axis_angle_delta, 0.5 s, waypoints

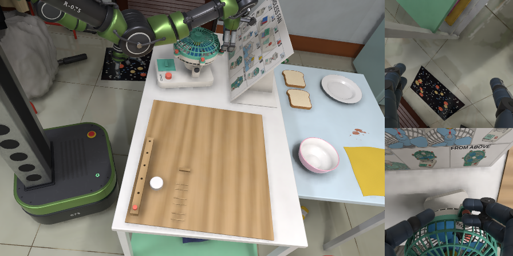R 725 -108 964, -1 -1 -100, -31 -95 1, 37, tips 0 -28 130, 12 27 131, -12 25 129. L 419 308 554, 37 11 -92, -89 -25 -39, 126, tips 0 75 145, 12 -74 147, -12 -74 147. Base. Camera 258 -885 1578, 28 55 -79, 94 -32 11

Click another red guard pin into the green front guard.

right position: -1.8 -2.0 3.6; rotation: 0.44 -0.89 0.15 0.4; gripper: 1.9; thumb: 0.0 1.2 -0.3; index: 0.0 -1.0 -0.2; middle: 0.0 -0.7 0.0
left position: 0.0 0.0 0.1; rotation: 0.92 0.38 0.04 0.1; index: 0.0 0.0 0.0; middle: 0.0 0.0 0.0
base: 0.0 0.1 0.0
